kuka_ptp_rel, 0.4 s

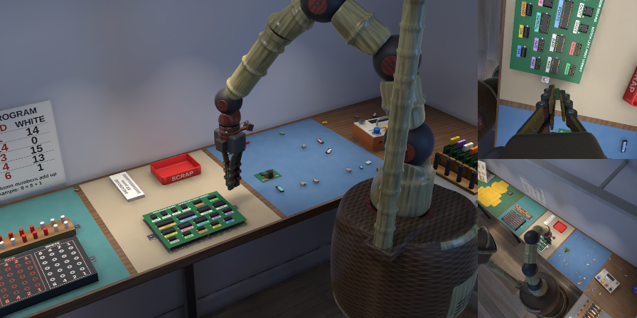R joints -18 14 32 99 -1 35 -72, 528 157 75, 0 -1 -100, 100 0 0, 9. Torso joints 246. Base. Camera -520 1213 990, 60 -63 -49, -73 -69 -1

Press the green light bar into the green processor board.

PTP_REL {A1 -3.13, A2 5.27, A3 -1.46, A4 -6.10, A5 -0.09, A6 2.34, A7 15.26}
GRIP(0.1)
